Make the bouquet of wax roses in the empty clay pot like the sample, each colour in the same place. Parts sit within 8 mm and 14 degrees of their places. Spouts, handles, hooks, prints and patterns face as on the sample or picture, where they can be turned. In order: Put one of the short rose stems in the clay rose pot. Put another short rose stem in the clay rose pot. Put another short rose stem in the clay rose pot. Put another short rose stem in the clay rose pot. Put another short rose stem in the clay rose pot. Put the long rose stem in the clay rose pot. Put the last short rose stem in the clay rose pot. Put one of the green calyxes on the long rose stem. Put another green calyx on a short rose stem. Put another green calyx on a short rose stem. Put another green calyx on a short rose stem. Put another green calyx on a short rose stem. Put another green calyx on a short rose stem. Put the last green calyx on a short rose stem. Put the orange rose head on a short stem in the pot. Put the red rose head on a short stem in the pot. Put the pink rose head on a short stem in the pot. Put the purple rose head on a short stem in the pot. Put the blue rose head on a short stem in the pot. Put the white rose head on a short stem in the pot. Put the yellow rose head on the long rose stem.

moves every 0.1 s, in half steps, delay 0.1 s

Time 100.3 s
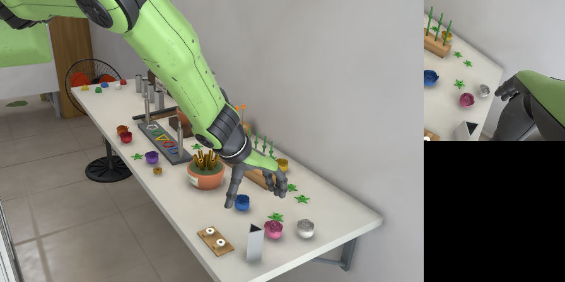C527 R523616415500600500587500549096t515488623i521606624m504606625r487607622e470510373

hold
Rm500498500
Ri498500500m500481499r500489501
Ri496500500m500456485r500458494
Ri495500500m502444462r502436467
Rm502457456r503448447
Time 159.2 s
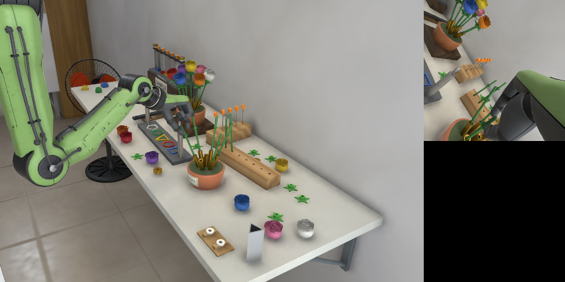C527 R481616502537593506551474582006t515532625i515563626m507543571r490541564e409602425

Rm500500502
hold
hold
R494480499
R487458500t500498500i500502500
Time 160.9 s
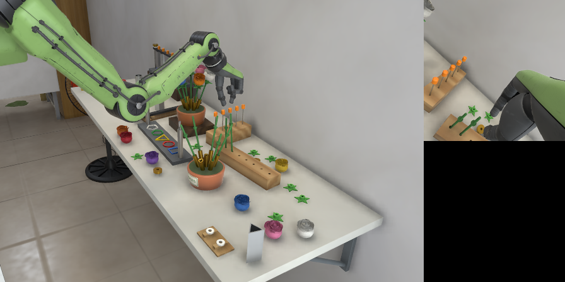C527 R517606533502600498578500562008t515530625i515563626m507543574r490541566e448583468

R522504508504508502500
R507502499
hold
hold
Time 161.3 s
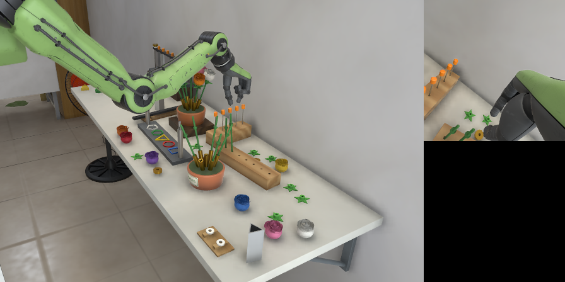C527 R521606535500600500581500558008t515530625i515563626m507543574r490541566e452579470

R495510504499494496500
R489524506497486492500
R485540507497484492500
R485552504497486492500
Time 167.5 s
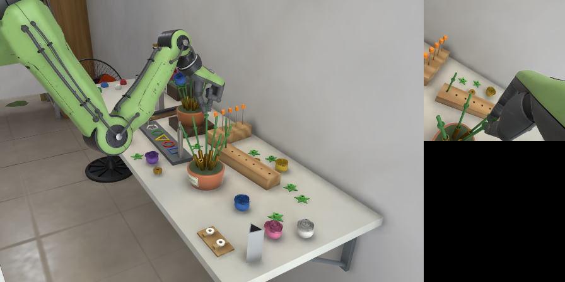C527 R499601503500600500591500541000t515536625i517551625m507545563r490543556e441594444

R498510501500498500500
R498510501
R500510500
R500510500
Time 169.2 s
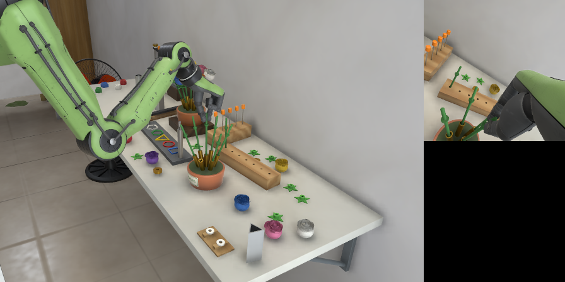C527 R499608503500600500590500543000t516535625i517552626m507545563r490543556e438596442

Rt500498499i499505501
Rt500493499i498512500m500499503r500499502
Rt500495499m500500506r500499505
Rt500499500i499509500m500498507r500497507
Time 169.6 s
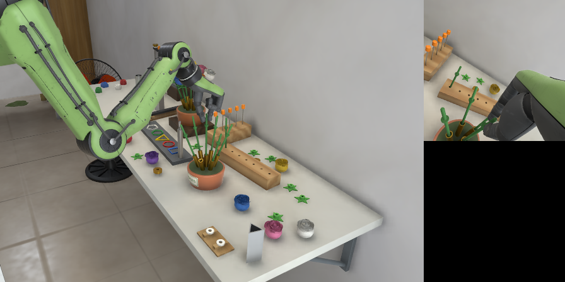C527 R499608503500600500590500543003t516532624i516556627m507544563r490543556e438596442

Rt500503500i500502499m500500506r500498506
Rt499504500m500500505r500499505
Ri500498499m500500502
Rm499500502
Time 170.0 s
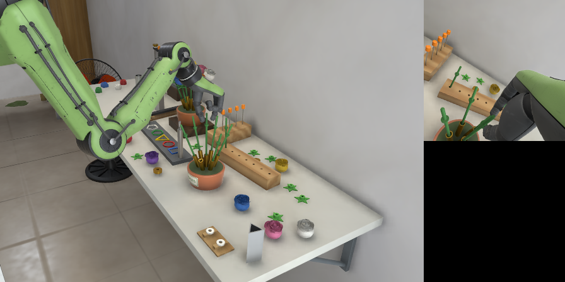C527 R499608503500600500590500543007t516531624i516562626m507543571r490540564e438596442

Rm499500502r500500501
hold
hold
R500478500500502500500
R500456503t500498500i500501500
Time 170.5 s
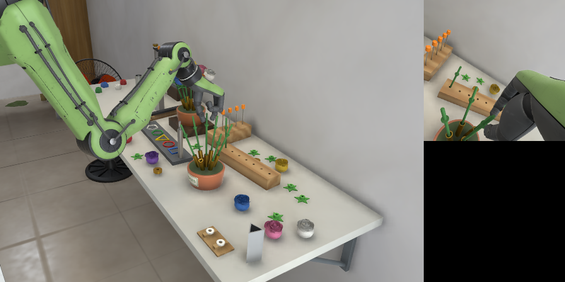C527 R499608503499600500590501543005t515532624i515562625m506543574r490540566e438596442

R505446516502500499500
R511450537503498500500
R527474570504490502500
R542502596502484503500
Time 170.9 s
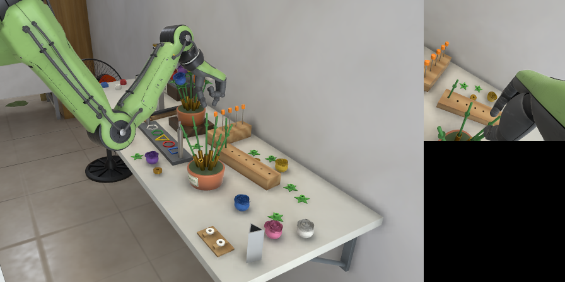C527 R502597511499600502589500545008t515530624i516563625m506543574r490540566e443592452

R550530606500480503500
R550548603500478500500
R543556591499478498500
R536552579499480496500
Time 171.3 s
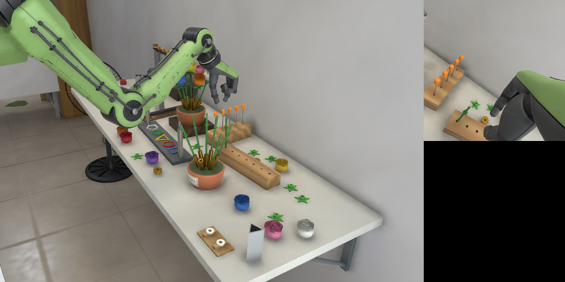C527 R512606532497600500581502558008t515530624i516563625m506543574r490540566e447584468

R527542560501484494500
R516532541501488494500
R507518522
hold
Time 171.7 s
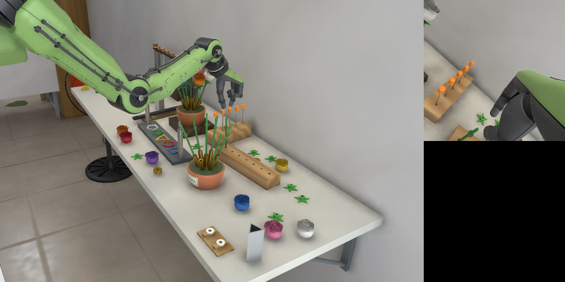C527 R516612542500600500576501565008t515530624i516563625m506543574r490540566e449580473

hold
hold
R498518497502500499500
R495538494503500498500
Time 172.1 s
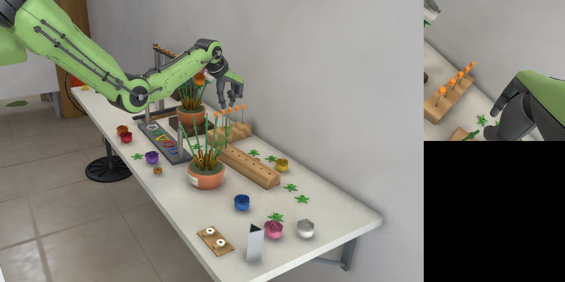C527 R516614542500600501576499565008t515530624i516563625m506543574r490540566e448580473

R495550494503500498500
R498548497
R500542500
R501534502
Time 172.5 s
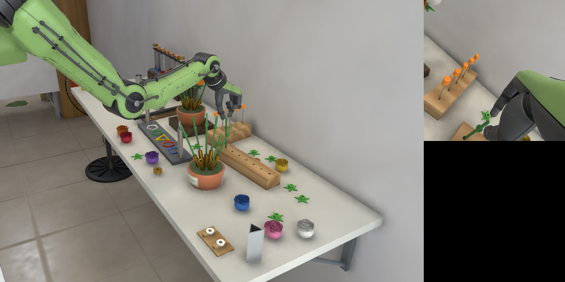C527 R515624541501600502576498565008t515530624i516563625m506543574r490540566e446583471

R501526502
R500520500
hold
R499502498
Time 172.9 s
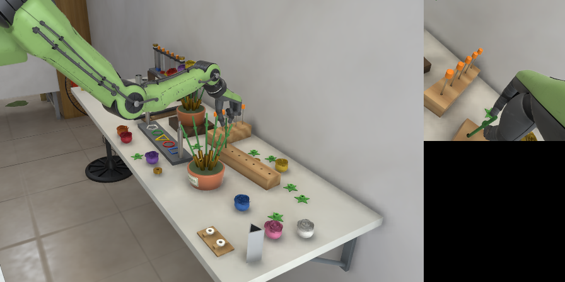C527 R515628541501600502576498565008t515530624i516563625m506543574r490540566e446583471

Rt500504500i500496500
Rt500505500
Ri500495500
Rt500504500i500495500
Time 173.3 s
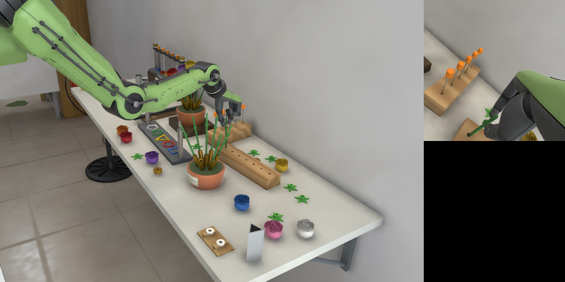C527 R515628541501600502576498565002t515534624i516559625m506543574r490540566e446583471

Rt500504500i500495500
Rt500504500i501495500
Rt500504500i501495500
Rt500502499i500496499
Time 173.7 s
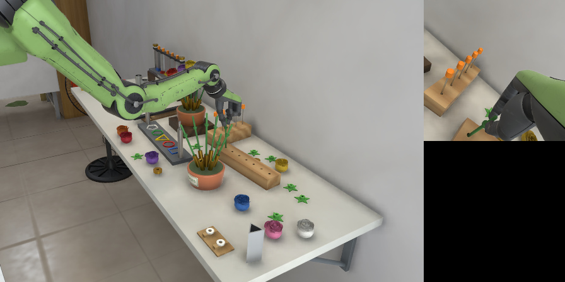C527 R515628541501600502576498565000t515537625i516555626m506543574r490540566e446583471

Rt501507498i501492497m501500498r500500498
Rt501510496i502489495m501500497r500500497
Rt501513495i501493496
Rt502517495i502491497m500500497r500500497
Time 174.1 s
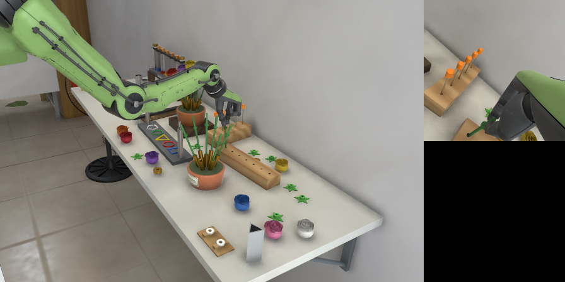C527 R515628541501600502576497565000t515536625i517551625m507544572r490540564e446583471

R498500501m500500497r500500497
Rt502513497i502488496m500500497
Rt502511497i502486495m500500497r500501497
R500498500
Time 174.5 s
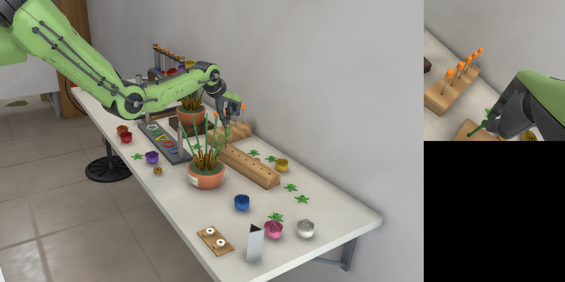C527 R515628541501600502576497565000t515539624i517554626m507544569r490540560e446583471

R500484500m500500497r500501497
R500466500
R499452498t502513496m500500497r500501498
R499446498
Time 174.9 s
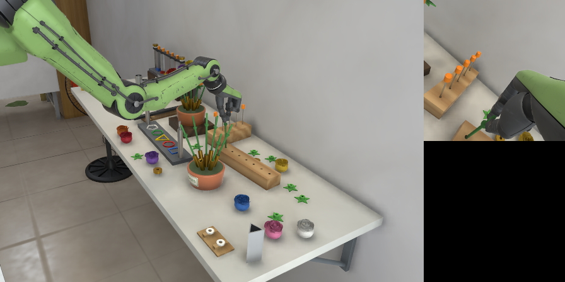C527 R515622541502600502576497565000t515539625i518553626m507544565r490541557e446583471

R499454498
R500466500i501487495m500501498r500501499
R500482500
hold
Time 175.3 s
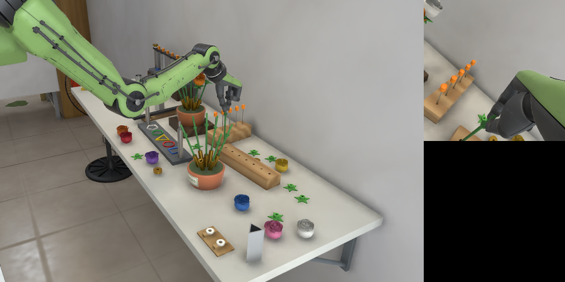C527 R515614541502600502576497565000t515539625i517553626m507544563r490543556e447582472

hold
R499476496503504498500
R499450488508506497500t503512496
R494428469514512492500
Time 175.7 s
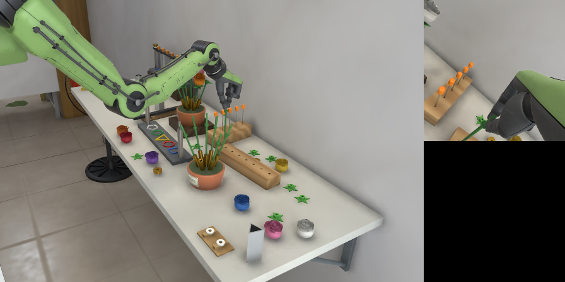C527 R515611541503600504577495564000t515539625i517553626m507545563r490543556e447582471

R491414449519516485500
R485412428524518482500
R481418414522518480500t503514495
R472430403520516480500
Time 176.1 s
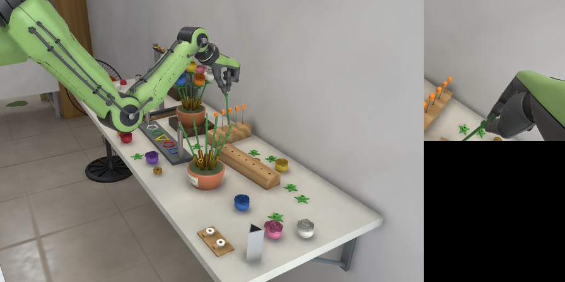C527 R513593529515597518582478552000t515539625i517553626m507545563r490543556e445588462

R464442399516514478500
R457456396512512480500i502486495
R450468394509510483500
R443492395507508489500
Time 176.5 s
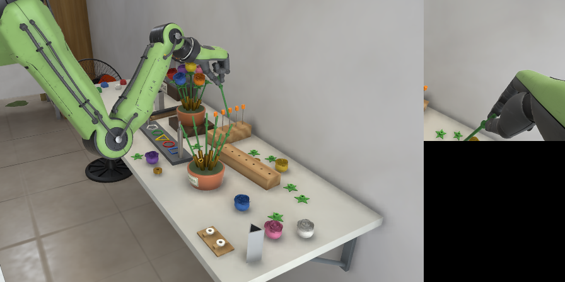C527 R504580504533590527582458540000t516540625i517554626m507545563r490543556e441595432

R440518400504508499500
R444550415504512512500
R452574431506514523500
R462588454507514528500
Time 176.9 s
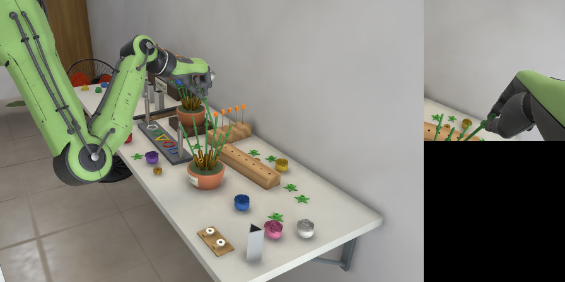C527 R493589486529591528587462531000t516540625i517554626m507545563r490543556e436590402

R472586477507510525500
R485572494505504516500
R494552502502498506500
R498528504501496502500
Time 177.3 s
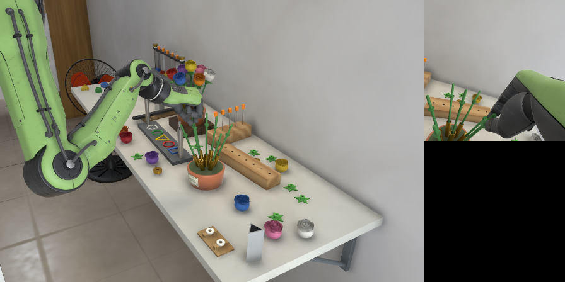C527 R488603483519593531592472526000t516540625i517554626m507545563r490543556e430590396

hold
hold
hold
R501500502500496497500
R501502502501494494500
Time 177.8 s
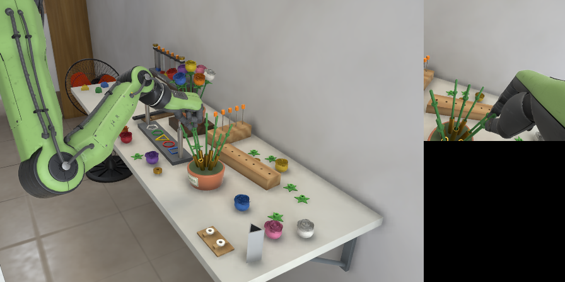C527 R488605483519593532592471528000t516540625i517554626m507545563r490543556e428590395

R503504500501492494500
R503504500499492496500t503512496
hold
hold
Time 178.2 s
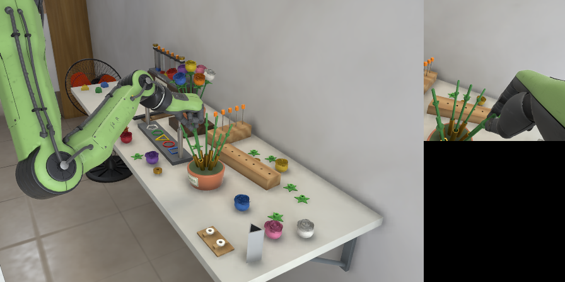C527 R489606483521592532589468532000t516540625i517554626m507545563r490543556e428589393

R498500501500500500500
hold
R500500500
R500502500500498497500
R501506502500496497500
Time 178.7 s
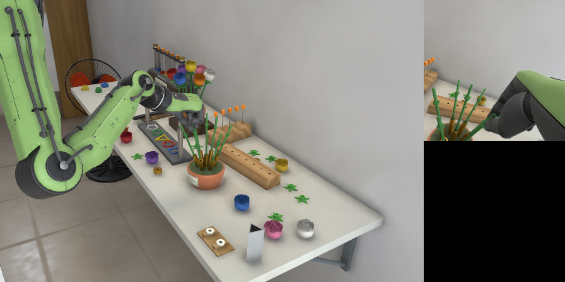C527 R489606483521592533589468533000t516539625i517554626m507545563r490543556e428589393

R501510502500496497500
R502510503
R501510504499498498500
R501510504
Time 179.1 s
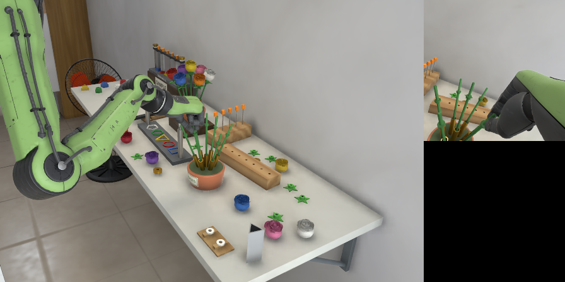C527 R489608484521592533588467535000t516539625i517554626m507545563r490543556e427589393

R501510504500498500500
R502510503
R502510503500498500500
R502510503
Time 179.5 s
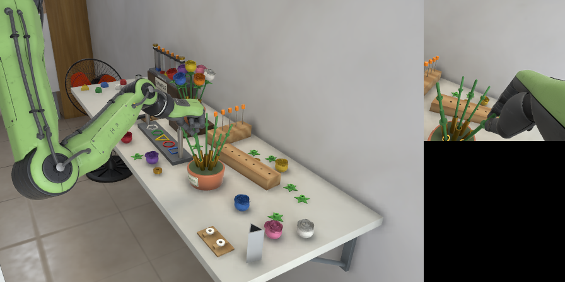C527 R490611485521592533587467536000t516539625i517554626m507545563r490543556e426590394

R501510504500498500500
R501510504
R501510504500498500500
R502510503499498498500
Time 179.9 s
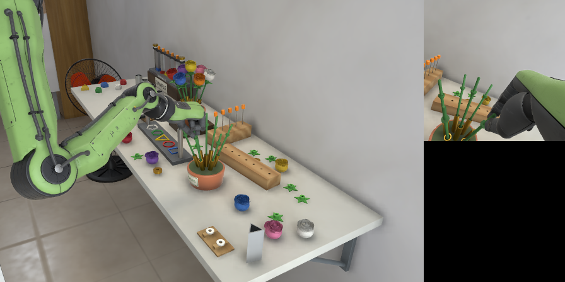C527 R490613485521592533587467537000t516539625i517554626m507545563r490543556e425591395

R502510503
R502510503500498500500
R501510504
R500512503
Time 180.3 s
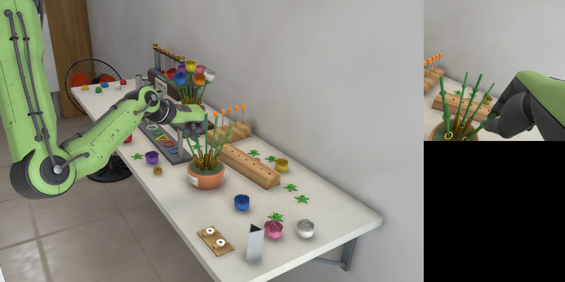C527 R491615486521592533586466538000t516539625i517554626m507545563r490543556e424591396

hold
hold
hold
Rt501507498i500492497
Rt500501500i500499500
